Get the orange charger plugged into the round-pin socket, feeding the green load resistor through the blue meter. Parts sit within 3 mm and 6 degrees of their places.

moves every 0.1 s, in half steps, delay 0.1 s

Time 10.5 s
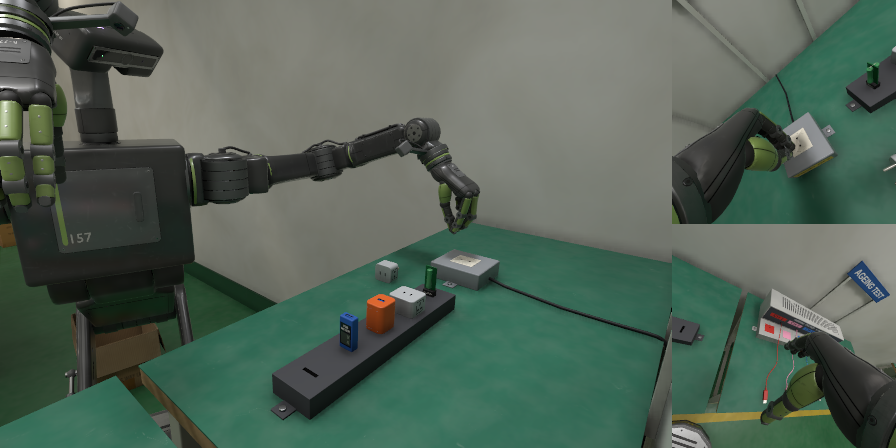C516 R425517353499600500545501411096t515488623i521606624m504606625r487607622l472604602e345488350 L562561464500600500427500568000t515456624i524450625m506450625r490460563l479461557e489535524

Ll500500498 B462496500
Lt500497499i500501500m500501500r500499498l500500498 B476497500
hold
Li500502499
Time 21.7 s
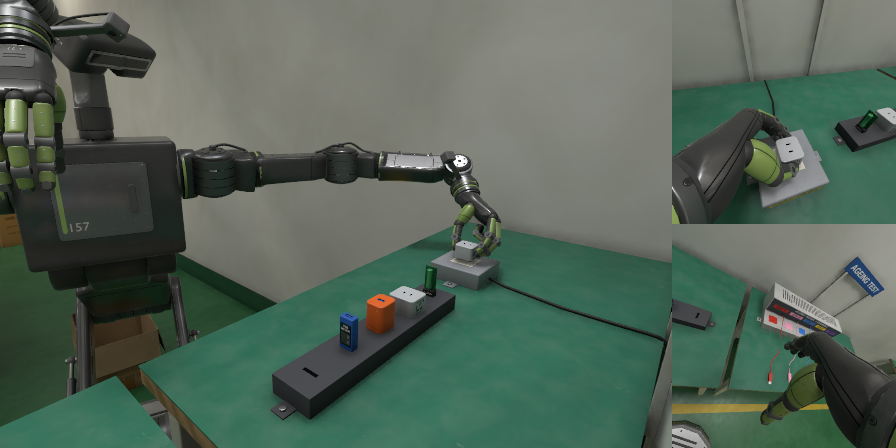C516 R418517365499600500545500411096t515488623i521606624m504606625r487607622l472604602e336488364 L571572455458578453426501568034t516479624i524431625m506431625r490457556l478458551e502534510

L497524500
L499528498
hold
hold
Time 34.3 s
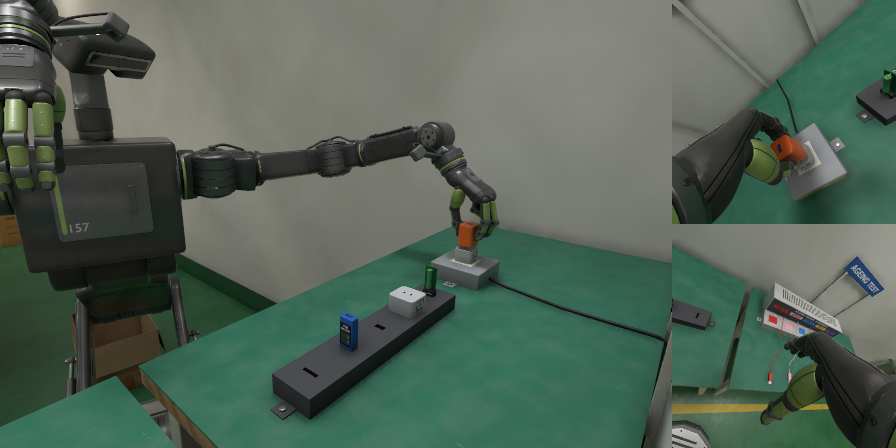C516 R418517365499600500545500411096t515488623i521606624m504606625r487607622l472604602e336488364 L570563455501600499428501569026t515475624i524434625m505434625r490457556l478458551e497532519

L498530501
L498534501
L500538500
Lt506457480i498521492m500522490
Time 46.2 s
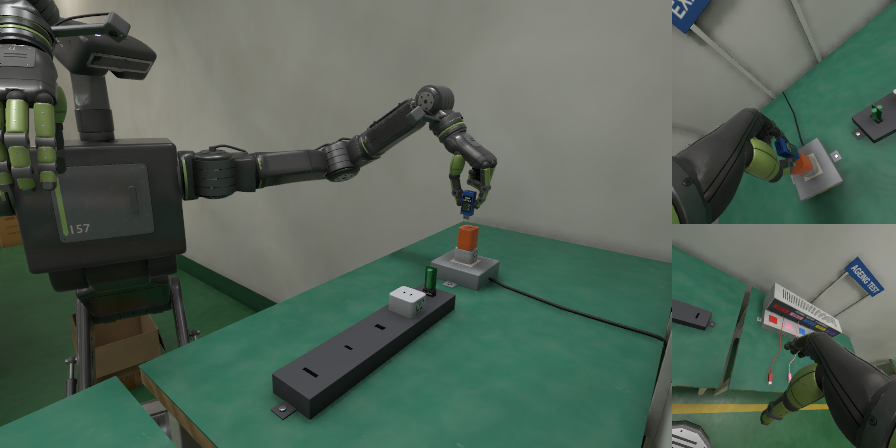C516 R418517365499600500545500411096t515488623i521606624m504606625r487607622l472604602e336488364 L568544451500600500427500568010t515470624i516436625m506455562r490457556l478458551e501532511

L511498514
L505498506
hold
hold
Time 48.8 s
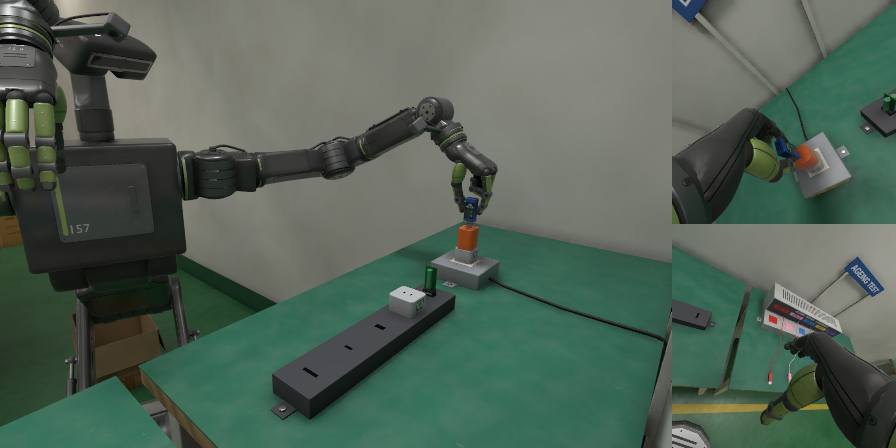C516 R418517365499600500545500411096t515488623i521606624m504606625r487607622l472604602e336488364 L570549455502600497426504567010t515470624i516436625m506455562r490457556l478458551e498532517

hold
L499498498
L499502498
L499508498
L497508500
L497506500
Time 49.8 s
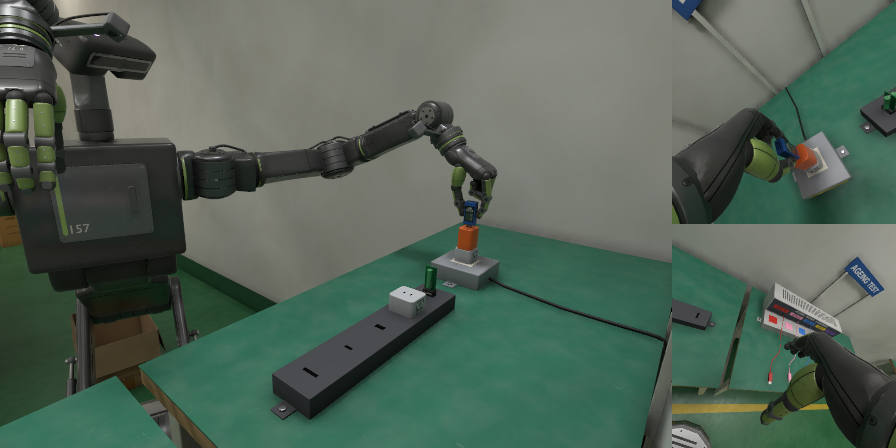C516 R418517365499600500545500411096t515488623i521606624m504606625r487607622l472604602e336488364 L570551455502600496426504567010t515470624i516436625m506455562r490457556l478458551e498532517

hold
Lt502480493i503519493m500500501r500501501
Lt503470487i505529487
L497506500t503469487i505530486
L497510500r500499499
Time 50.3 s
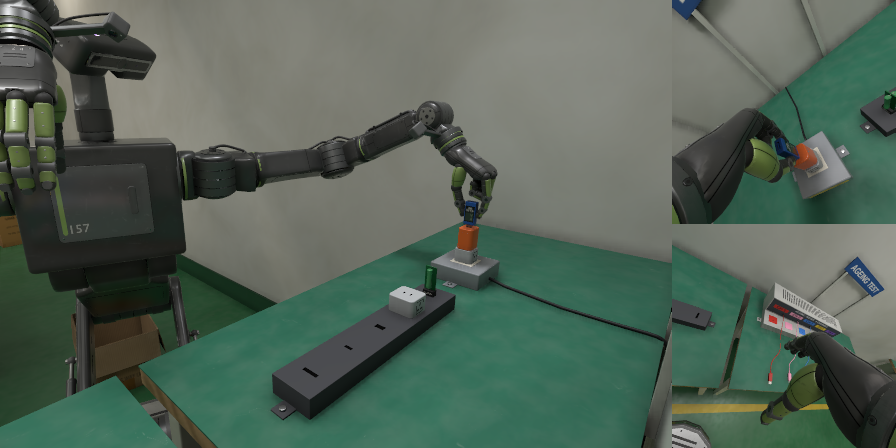C516 R418517365499600500545500411096t515488623i521606624m504606625r487607622l472604602e336488364 L570551455502600496426504567008t515469623i516437625m506455563r490458557l478458551e498532517

L498514501
L500518500
L500524500
L500528500
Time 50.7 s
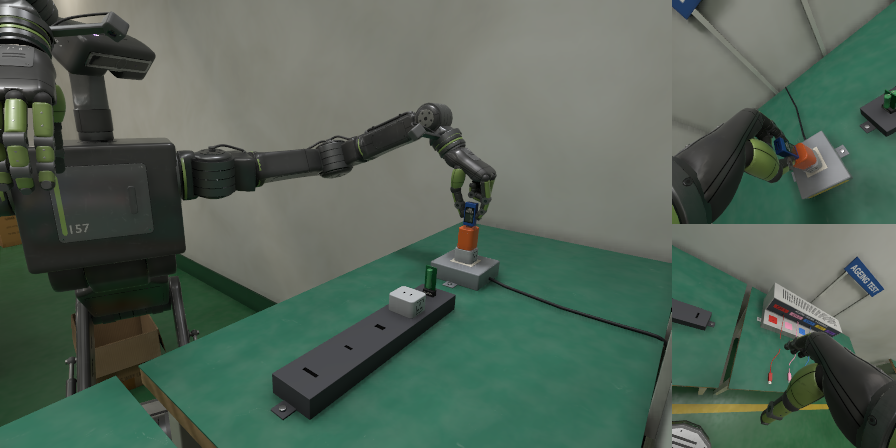C516 R418517365499600500545500411096t515488623i521606624m504606625r487607622l472604602e336488364 L570552455502600496426505567008t514469623i516436625m506455563r490457556l478458551e497532518

L500526500
L500530500
L502530499
L502530499
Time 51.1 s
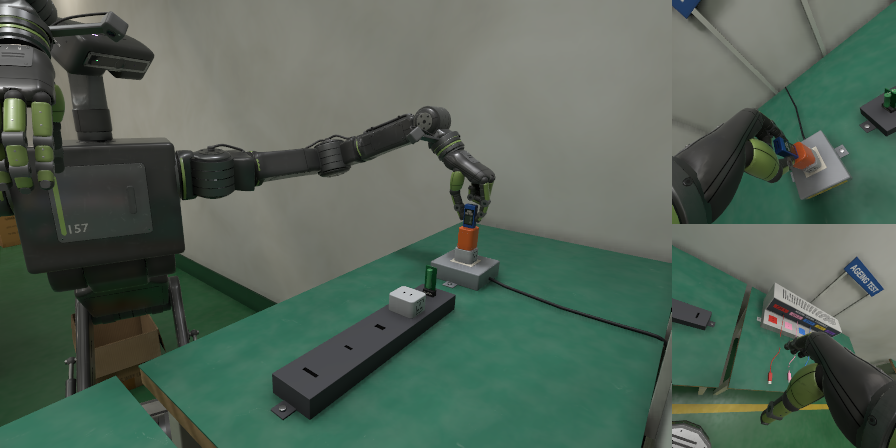C516 R417517365499600500545500411096t515488623i521606624m504606625r487607622l472604602e336488364 L570553455503600495426506567007t514468623i516436625m506455563r490457556l478458551e496532519

hold
hold
L502516499t503476491i504526490m500500499
L500502500t503480493i503522492
L499496498t502483495i502520494
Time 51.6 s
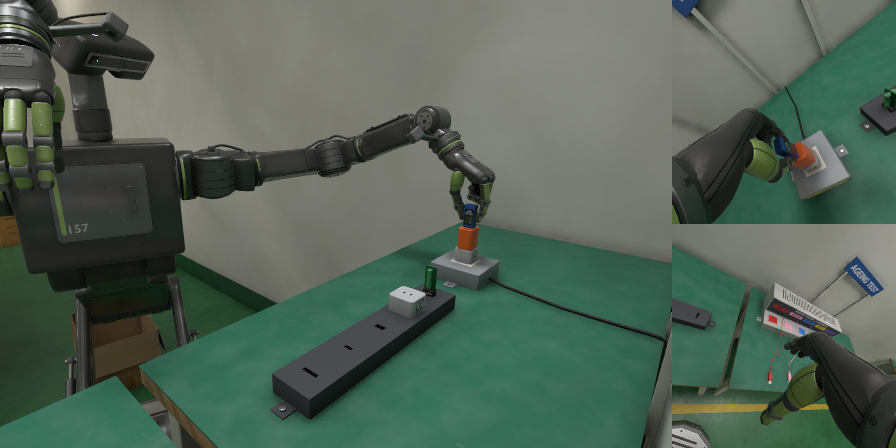C516 R418517365499600500545500411096t515488623i521606624m504606625r487607622l472604602e336488364 L570553456502600496426504567008t515468623i516436625m506455562r490457556l478458551e497532519

L497492500t502485495i502518494
Lt502485496i503515496
L496494501t502486496i502514496
Lt502487496i502513496
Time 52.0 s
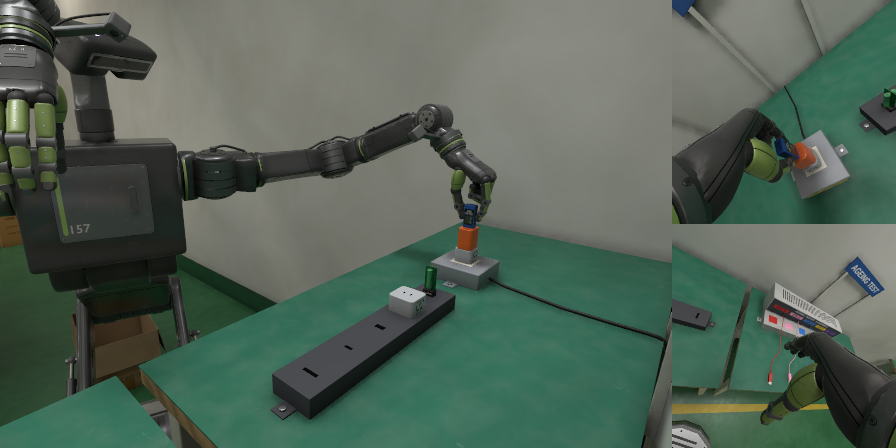C516 R418517365499600500545500411096t515488623i521606624m504606625r487607622l472604602e336488364 L570553455502600497426504567009t515470624i515436625m506455562r490457556l478458551e497532518

Lt501487496
Lt501490497i501510497
Lt500497499i500503499
Lt500501500i500499500
Lt500503500i500497500
Lt500505500i500496500
Lt501508501i500493500m500501505r500502503l501502503
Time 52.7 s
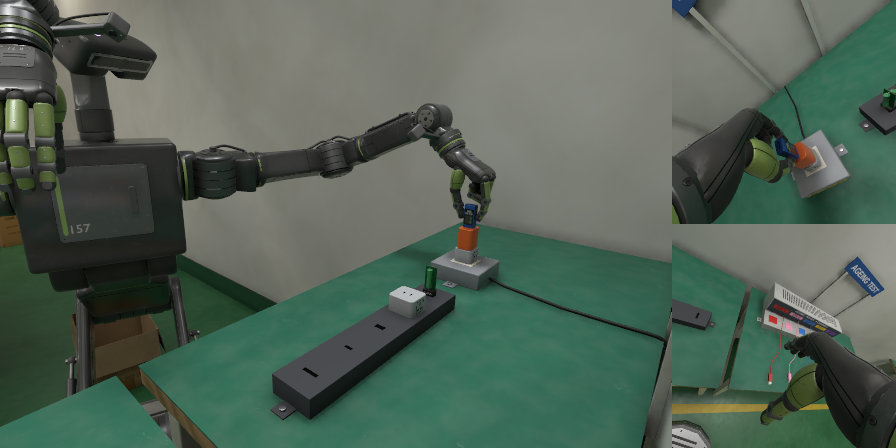C516 R418517365499600500545500411096t515488623i521606624m504606625r487607622l472604602e336488364 L570552456502600496426504567013t514472624i515432626m506455562r490457556l478458551e497532518

Li500495500m500500507r500501503l500501503
Li500498500m500499507r500502506l500502505
Lt500501500m500500506r500501504l500501503
Lm500501505
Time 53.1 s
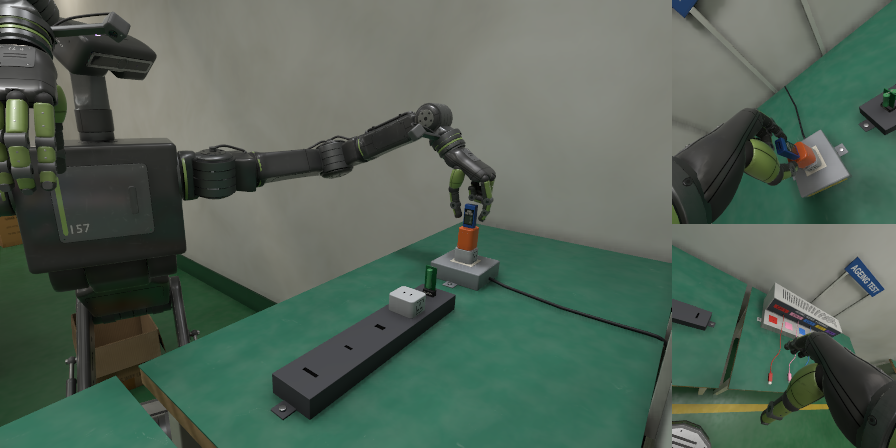C516 R418517365499600500545500411096t515488623i521606624m504606625r487607622l472604602e336488364 L570552456502600496426504567022t515478625i515427626m506455569r490458560l478460555e497532518

Lm500500502r500500502l501500502
Lm500500502r500500502
L499494498r500500502
L499478498r500500502l500500502
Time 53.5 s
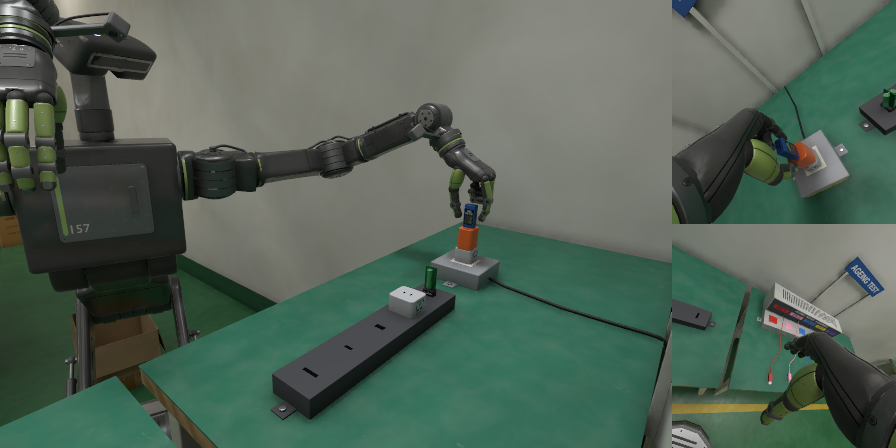C516 R418517365499600500545500411096t515488623i521606624m504606625r487607622l472604602e336488364 L570552456502600497426504567022t515478625i515427626m506456574r490459564l479461558e497532518

L496460498500502500500
L487450487500508500500
L478450471501516502500r500501501
L465478451503524500500
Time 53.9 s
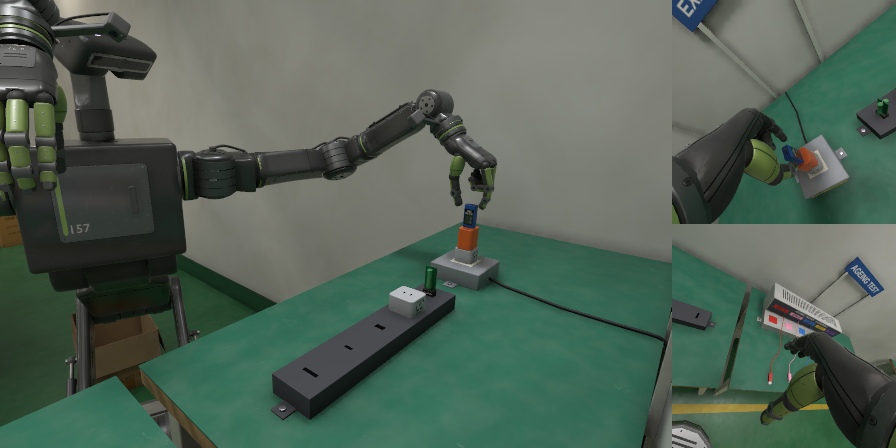C516 R418517365499600500545500411096t515488623i521606624m504606625r487607622l472604602e336488364 L568543452501600496431503572022t515478625i515427626m506456574r490459566l478461560e500532513

L454512437503530500500
L448528429503534500500
L448530429502536499500
L449530430503534500500
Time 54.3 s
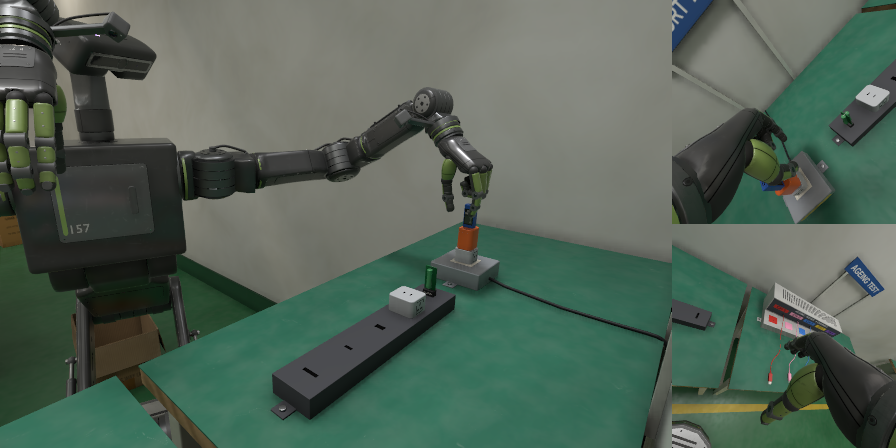C516 R418517365499600500545500411096t515488623i521606624m504606625r487607622l472604602e336488364 L559547440501600498447502585022t515478625i515427626m506456574r490460566l478461560e501532511

L451528432501534502500
L457526440501530502500
L462524446500526500500
L466520455500520500500e505500484
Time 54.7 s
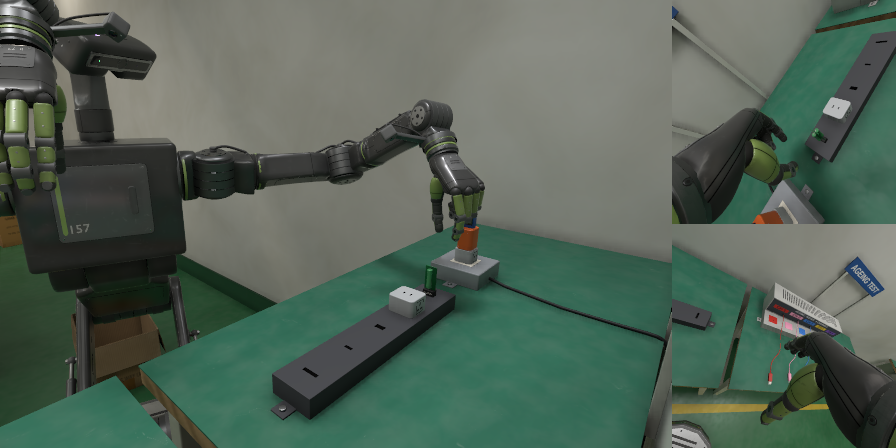C516 R418517365499600500545501411096t515488623i521606624m504606625r487607622l472604602e336488364 L548554424500600500472500596022t515478625i515427626m506456574r490460566l478461560e504534505

L470516465500514500500e503498485
L477512470e502500489
L482510476500502500500e501502492
L486506485e501502494
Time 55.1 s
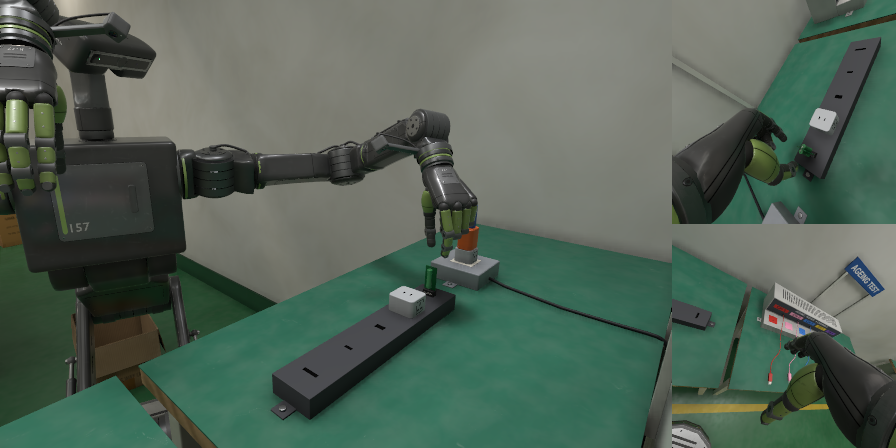C516 R418517365499600500545501411096t515488623i521606624m504606625r487607622l472604602e336488364 L544557418500600500478500598022t515478625i515427626m506456574r490460566l478461560e504534503

L490504490
hold
hold
hold
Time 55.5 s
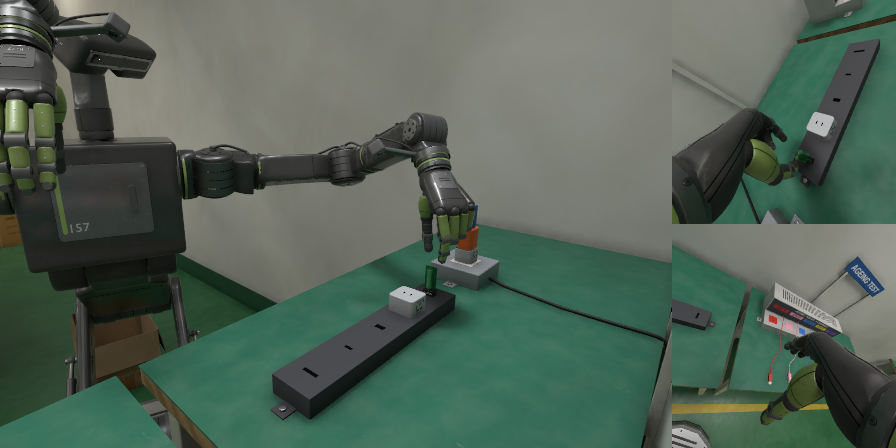C516 R418517365499600500545501411096t515488623i521606624m504606625r487607622l472604602e336488364 L542558416500600500478500598022t515478625i515427626m506456574r490460566l478461560e505534502

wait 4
L496512501t500495500i500505500
L494528502
L494538502t500495500i500505500
L496540501t500495500i500505500
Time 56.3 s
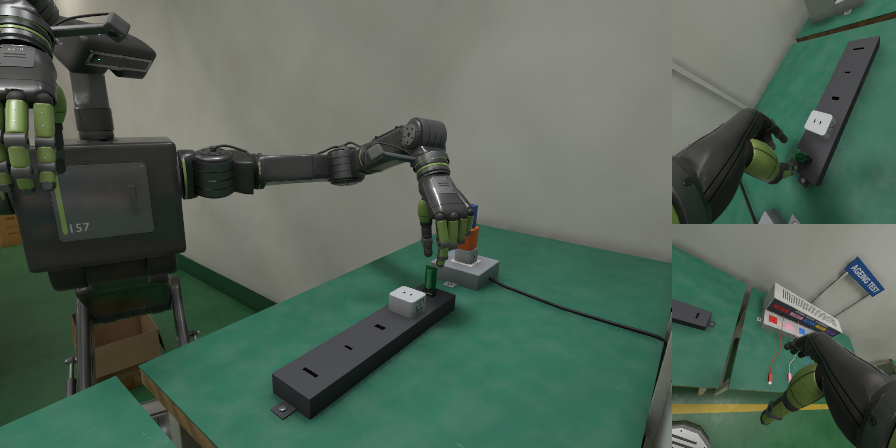C516 R418517365499600500545501411096t515488623i521606624m504606625r487607622l472604602e336488364 L542562416500600500478500598016t515475625i515431626m506456574r490460566l478461560e504534503

L498532501499500498500t500495500i500505500
L498522501t500495500i500506500
L497512500t500496500i500506500
L497504500t499495500i500506500
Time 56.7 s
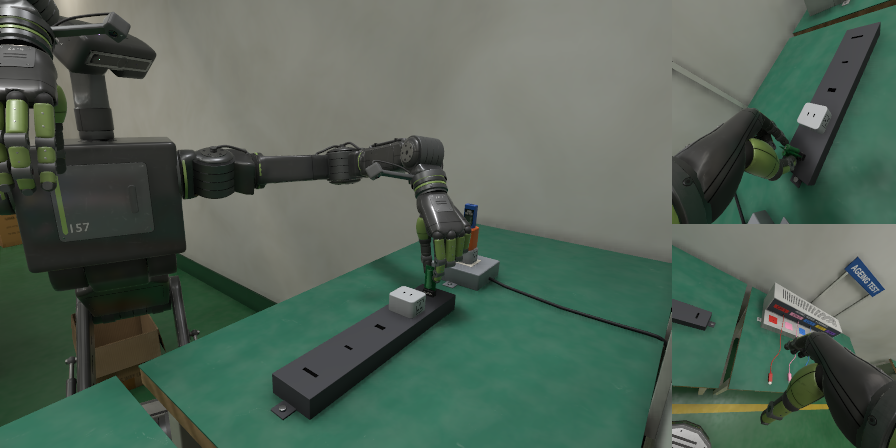C516 R418517365499600500545501411096t515488623i521606624m504606625r487607622l472604602e336488364 L542569417500600500478500597007t515469625i516437626m506456574r490460566l478461560e503534506

Lt500495500i501506500
L497498500t500499499i500503499
Lt501494498i501507498m500500499r500500499l501500499
Lt501489496i502511496m500500497r500500497l501500497
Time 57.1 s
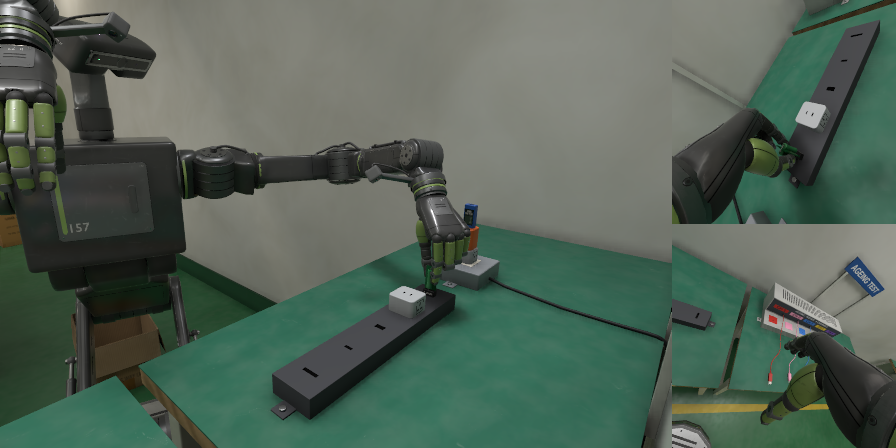C516 R418517365499600500545500411096t515488623i521606624m504606625r487607622l472604602e336488364 L542570416500600500478500598003t515467625i516442626m506456574r490460566l478461560e503534506

Lt501486495i502512495
Lt501487496m500500497r500500497l500500497
Lt501492498i501508497m500500497r500500497
Lt501494499i501507499m500500497r500500497l500500498
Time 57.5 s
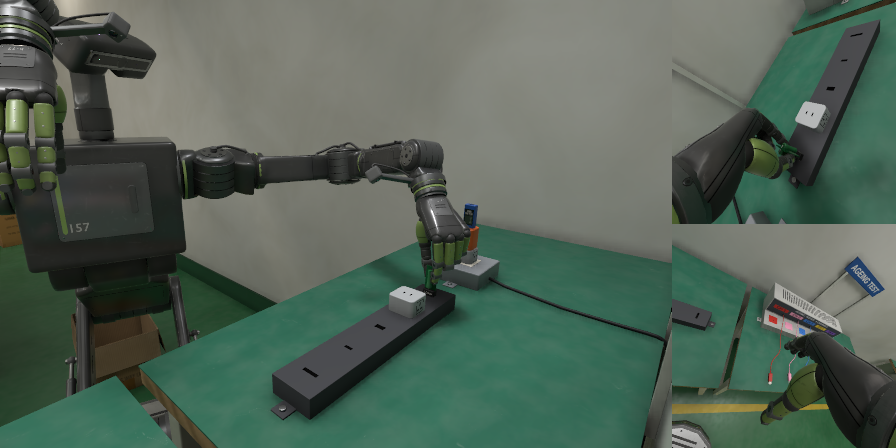C516 R418517365499600500545501411096t515488623i521606624m504606625r487607622l472604602e336488364 L542570416500600500478500598001t515465624i516442625m507456571r490460563l479460557e503534506

Li501507498m500500497r500500497l500499498
Lm500500497r500499498l500499498
L498494501t501491497i501508497m500500497
L498478501t501486496i502512496m500500497r500499499l500499498
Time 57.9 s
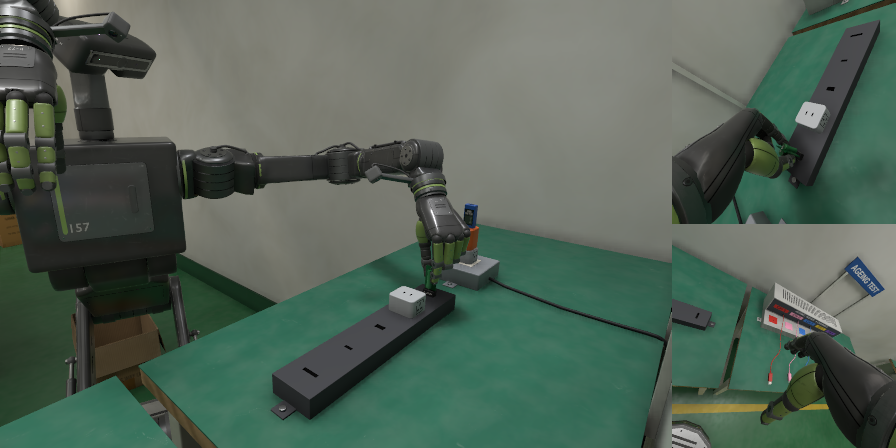C516 R418517365499600500545501411096t515488623i521606624m504606625r487607622l472604602e336488364 L542570416500600500478500598002t515466625i516443625m507456567r490460559l479459554e503534506

L498456501t501485495i502513495r499499498
L503432508m500499498
L511416517t502487496r500499498l500500499
L524414535
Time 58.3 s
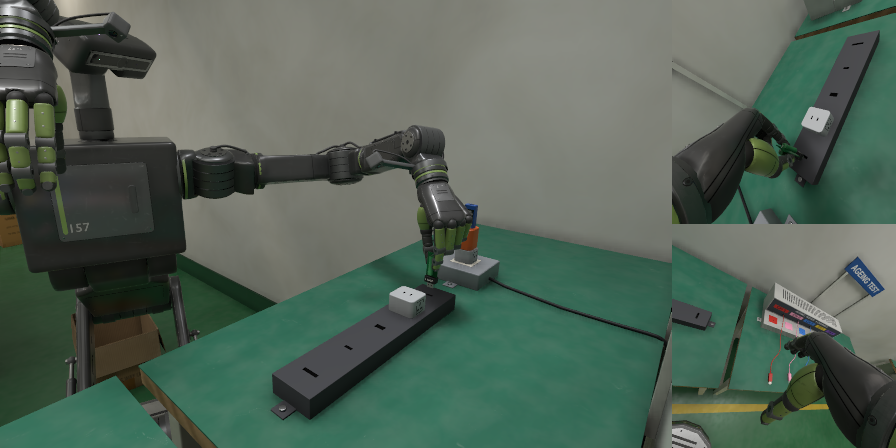C516 R418517365499600500545501411096t515488623i521606624m504606625r487607622l472604602e336488364 L543559418500600499478501598001t515465624i516442625m507455564r490459557l478459552e504534503

L533420550
L539428558m500500499r499499499
Re503500500 L542434561501500502500e504484482
L546438563t502484494i503516494
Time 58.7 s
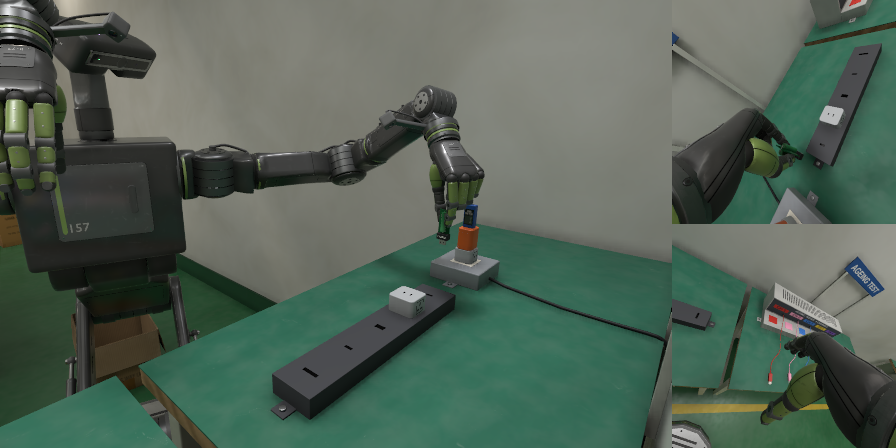C516 R418517365499600500545500411096t515488623i521606624m504606625r487607622l472604602e336488364 L551543428500600499478501598002t516465624i516443625m507455563r490458556l478459551e505532500

L547442565t501485495i502515495r500499499l500499499
L546454563t502484494i503516494
L543466560t502481493i504520492r500499500
L537476555t502479491i504522490l501500500
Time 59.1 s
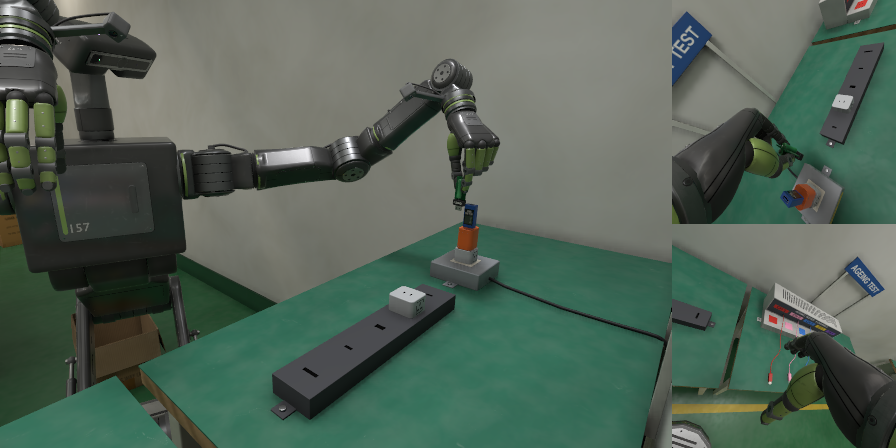C516 R418517365499600500545500411096t515488623i521606624m504606625r487607622l472604602e336488364 L560533441500600499478500598001t515465624i516442626m507455563r490457555l478458550e506528495

L532484549t503476490i503525488
L526492538t505474489i501528486
L519496528t506473488i504528486
L513498520t505475489i505525488
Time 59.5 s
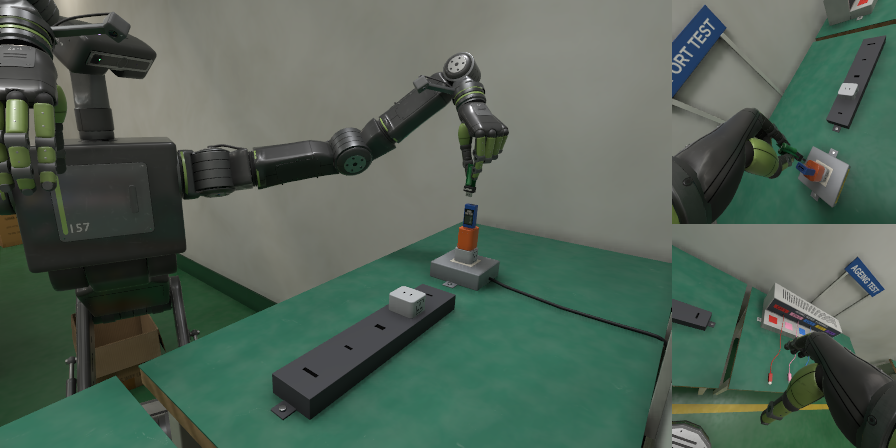C516 R418517365499600500545500411096t515488623i521606624m504606625r487607622l472604602e336488364 L568529452500600499478501598000t514464624i516443625m507455563r490457556l478458550e507523490

L507498512t504483494i503517493
Lt503488496i502513495
L498498501
Lt503487496
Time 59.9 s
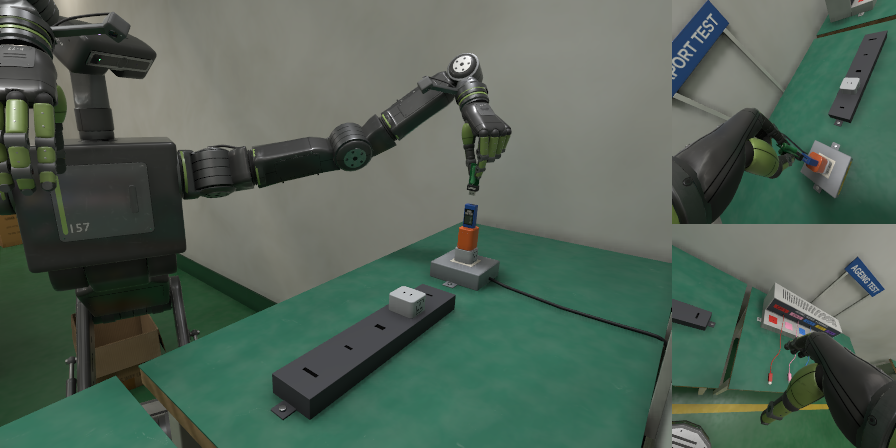C516 R418517365499600500545501411096t515488623i521606624m504606625r487607622l472604602e336488364 L570529455500600500478500597001t515465624i516443625m507455563r490457556l478458550e507521489

hold
hold
hold
hold
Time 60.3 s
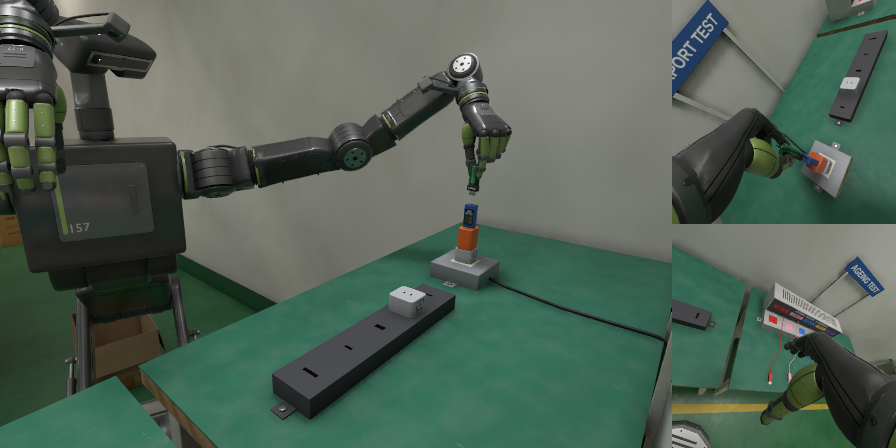C516 R418517365499600500545501411096t515488623i521606624m504606625r487607622l472604602e336488364 L570529455500600500478500597001t515465624i516443625m507455563r490457556l478458550e507521489

L497504502497500500500
L498510504495502496500
L496512505
L495510504498500497500
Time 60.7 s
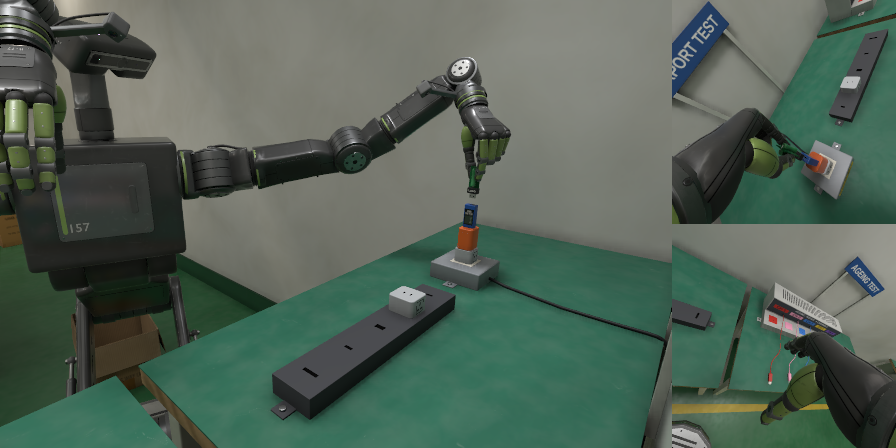C516 R418517365499600500545501411096t515488623i521606624m504606625r487607622l472604602e336488364 L571531455502600498478502598001t515465624i516443625m507455563r490457556l478458550e507523491

L496506501
L497504500
hold
hold
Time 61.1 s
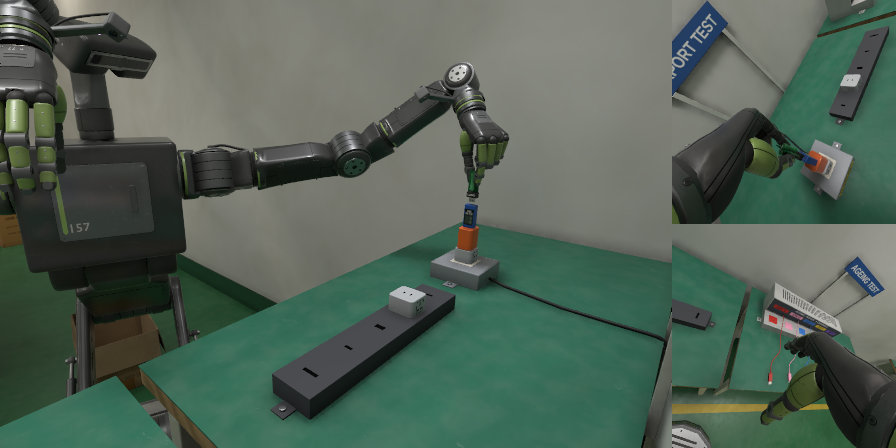C516 R418517365499600500545500411096t515488623i521606624m504606625r487607622l472604602e336488364 L570533455503600497478503598001t515465624i516443625m507455563r490457556l478458550e506525494

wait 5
Lt504488496i502511496
L497500500t503490497i501509497
L497504500t503491497i501508497
L496508501
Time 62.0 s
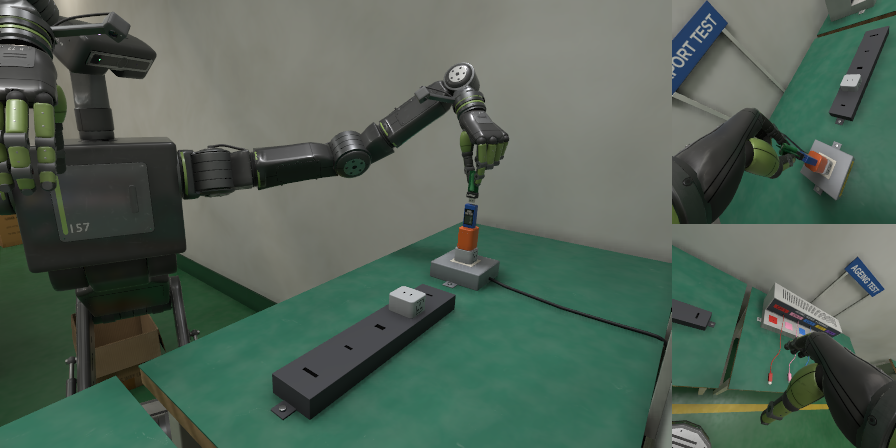C516 R418517365499600500545501411096t515488623i521606624m504606625r487607622l472604602e336488364 L570533455503600497478503598001t516465624i516443625m507455563r490457556l478458550e506526494

L496508501t502492498i501507498
L498508501m500500501l500501501
Li501508498r500501501
Lt502491498i502510497
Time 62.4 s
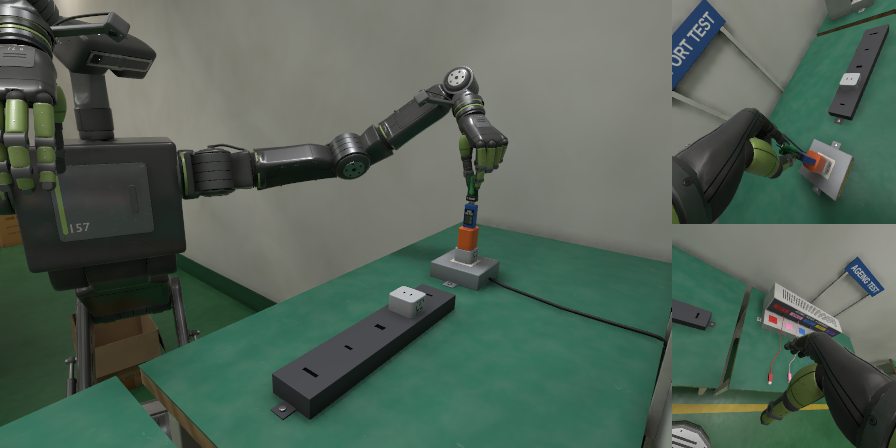C516 R418517365499600500545500411096t515488623i521606624m504606625r487607622l472604602e336488364 L570535455503600497478503598001t516465624i516442626m507455563r490457556l478458551e506527495

L498502501t502490497i502511496
Lt502489496i502512495m500500499r500499499
Lt502487496i502513495
Lt502486495i502514495
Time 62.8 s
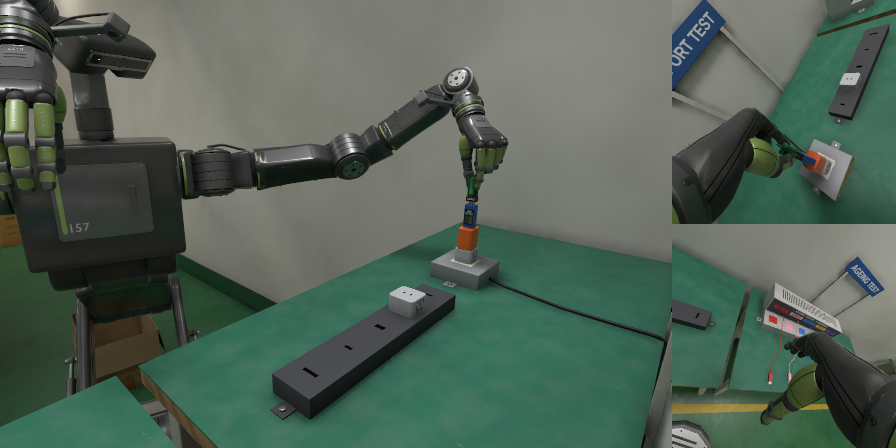C516 R418517365499600500545500411096t515488623i521606624m504606625r487607622l472604602e336488364 L570535455503600497478504598001t516465624i516443625m507455563r490457557l478459551e506527495

Lt502483494i503517494
L498502501t503475490i504524489
L498504501500502500500i505526488
L498506501t503475489
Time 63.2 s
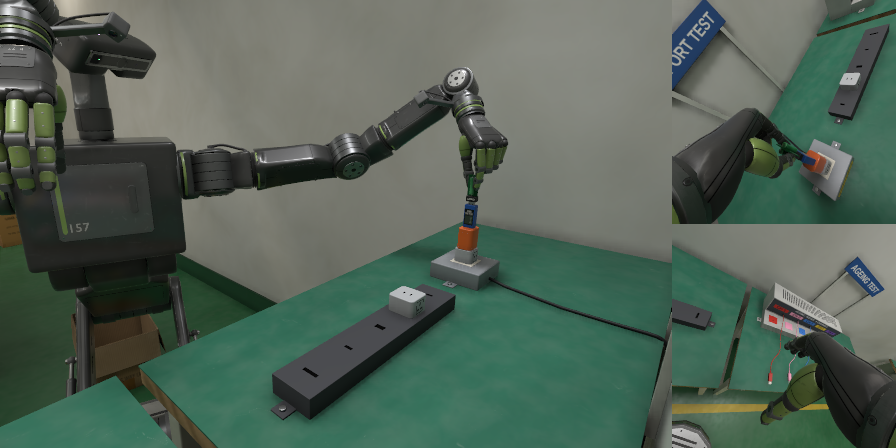C516 R418517365499600500545500411096t515488623i521606624m504606625r487607622l472604602e336488364 L570535455503600497478504598000t516464624i517443626m507455563r490457556l478459551e506527495

L500510503501502502500
L500514503
L498518501
L500524503
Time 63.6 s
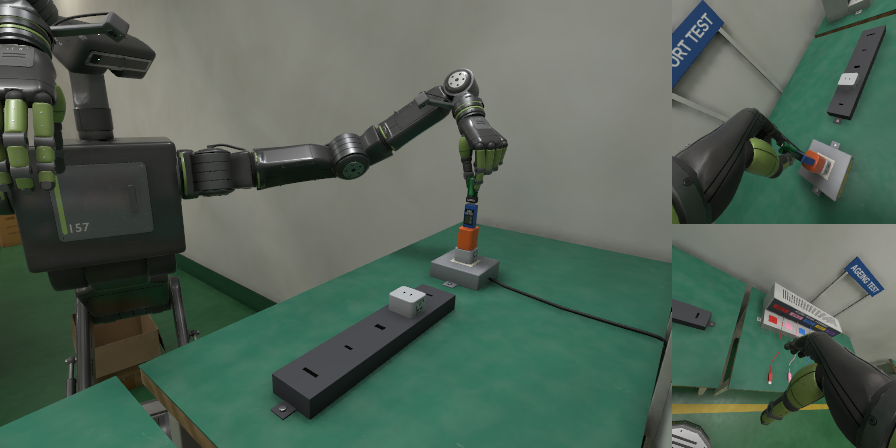C516 R418517365499600500545500411096t515488623i521606624m504606625r487607622l472604602e336488364 L570536455502600496480504598000t516463623i516443625m507455563r490457556l478459551e506528496

L502528503
L502528503t502476490
L502532503
L505530504504500502500
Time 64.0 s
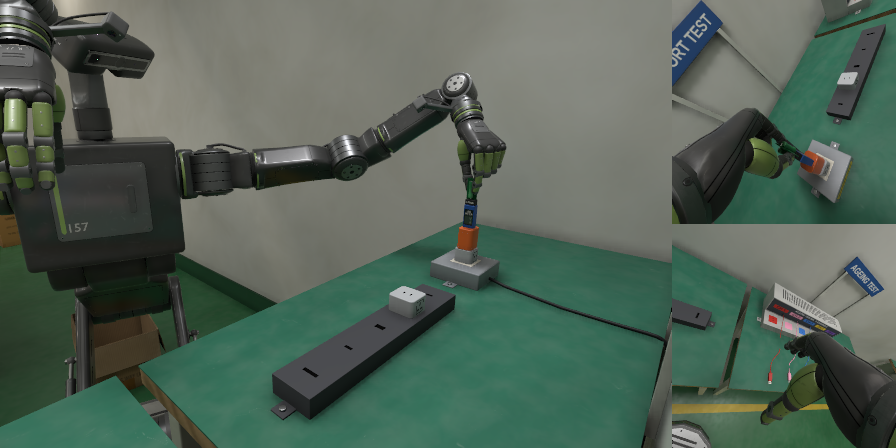C516 R417517365499600500545500411096t515488623i521606624m504606625r487607622l472604602e336488364 L569537455503600495480505598000t516463623i516443625m507455563r490457556l478459551e506529497

hold
hold
L504514502t502479491i505524489l500499499
L502502503t501483494i504521492
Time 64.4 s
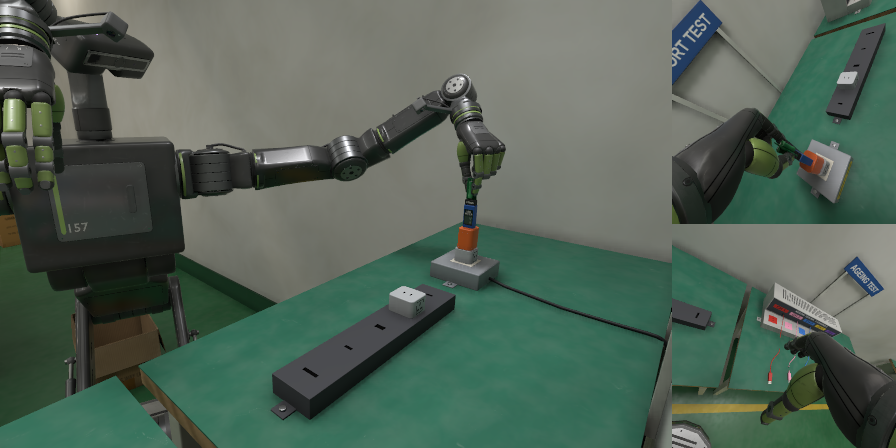C516 R417517365499600500545500411096t515488623i521606624m504606625r487607622l472604602e336488364 L569538455503600495480505598000t516463623i516443625m507455563r490457556l478459551e506529497

L501496502t501485495i503518493
L498492501t501487496i503516494
Lt501487496i503514495
Lt501490497i502511496
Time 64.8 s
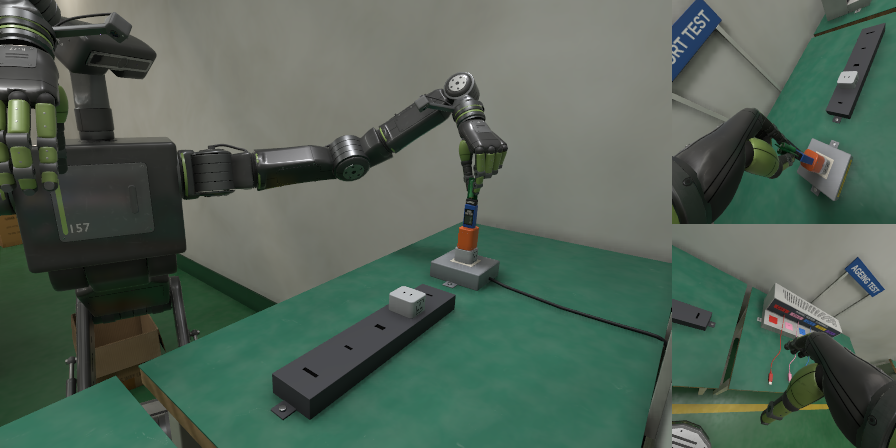C516 R418517365499600500545501411096t515488623i521606624m504606625r487607622l472604602e336488364 L570538455502600497480503598000t516464624i516443626m507455562r490457556l478458550e506528496

Lt500492498i501509497
Lt500493498i501507497l501500501
Li501508497
Lt500491497i501509497
Lt501493498i501507498
Lt500498499i500502499
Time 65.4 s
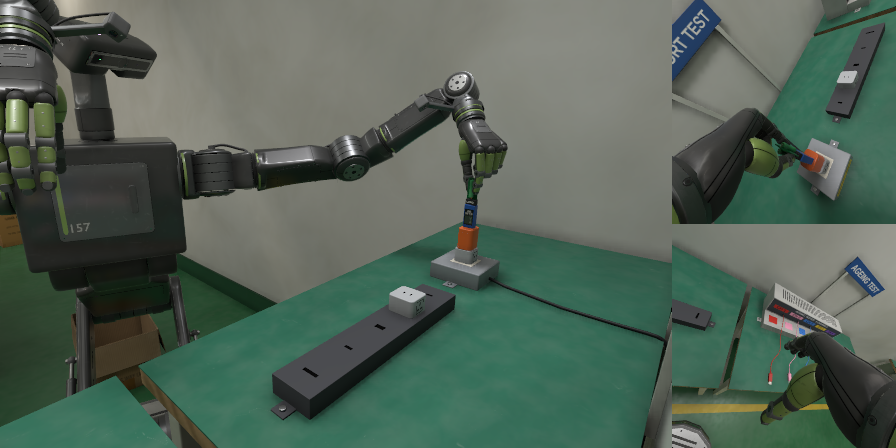C516 R418517365499600500545501411096t515488623i521606624m504606625r487607622l472604602e336488364 L570537455502600497480503598003t515466624i516441626m507455563r490457556l478458551e506528496

Lt500501500i500499500
Lt500503500i500497500
Lt500505500i500495500
Lt500516500i499485499m500501505r500502503l500502503
Lt500513500i499487500m500501504r500501503l500501503
Lt500508500m500502507r500502506l500501504
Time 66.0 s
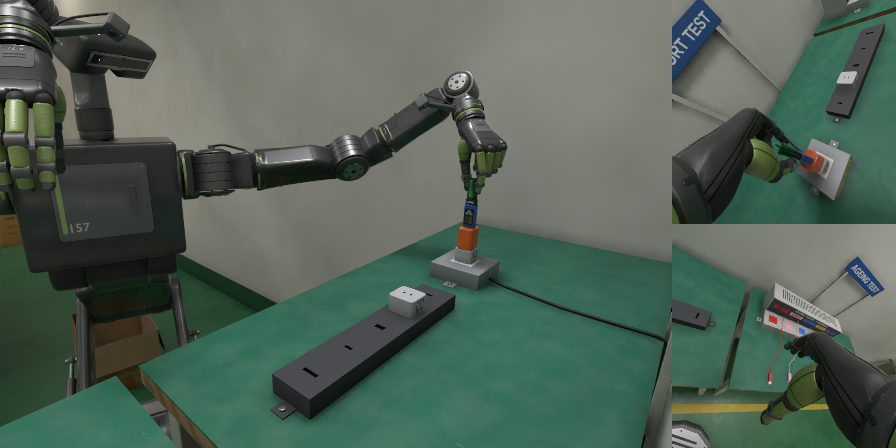C516 R418517365499600500545501411096t515488623i521606624m504606625r487607622l472604602e336488364 L570537455502600497480503598018t515476624i515431625m507456565r490458558l478459553e506528496

Li500498500m499501507r500501503l500500503
Lr500500502l500500503
Lm500499503r500500502
Lt500499500m500499502
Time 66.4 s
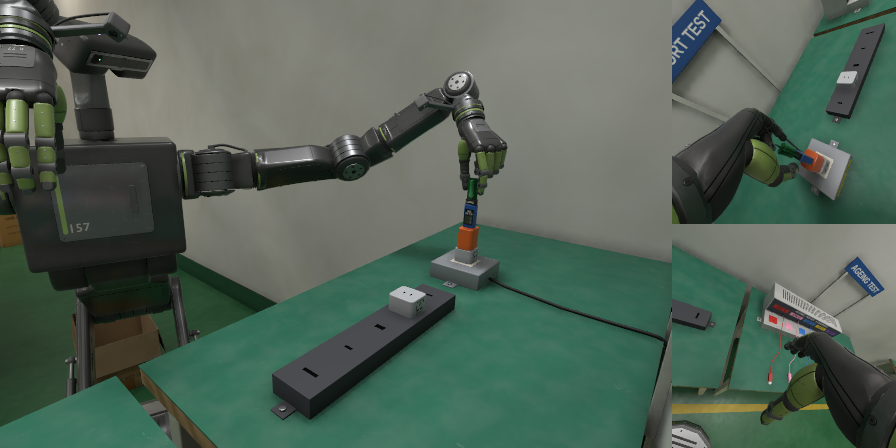C516 R418517365499600500545500411096t515488623i521606624m504606625r487607622l472604602e336488364 L570537455502600497480503598024t515481624i515426625m506457573r490459563l478459557e506528496

L497494500r500500502l501500501
L497480500r500500502
L497460500
L496432501l500501501
L488414507r500501501
